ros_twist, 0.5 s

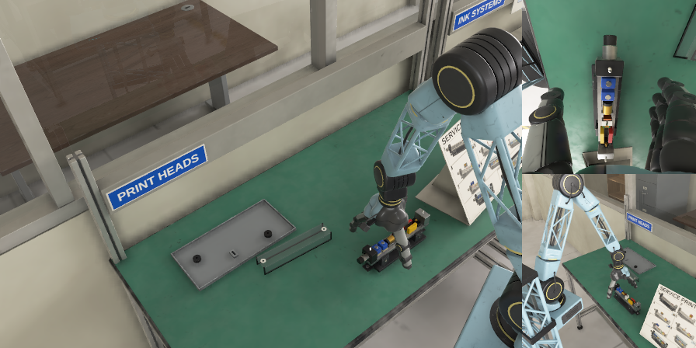R 468 -155 76, 4 -2 -100, 94 -33 5, 152, tips 0 -92 176, 30 91 178, 0 90 178, -30 91 178. Base. Camera 107 789 1279, 47 -56 -68, -81 -57 -8

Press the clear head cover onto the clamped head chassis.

twist: {linear: {x: 0.048, y: 0.027, z: 0.106}, angular: {x: -0.04, y: -0.08, z: -0.04}}
gripper: {position: 0.127}
thumb: {thumb_x: 0.000, thumb_y: 0.032, thumb_z: -0.001}
index: {index_x: 0.000, index_y: -0.036, index_z: 0.000}
middle: {middle_x: 0.000, middle_y: -0.034, middle_z: -0.002}
ring: {ring_x: 0.000, ring_y: -0.036, ring_z: -0.002}
cmd_vel: {linear: {x: 0.000, y: 0.000}, angular: {z: 0.000}}
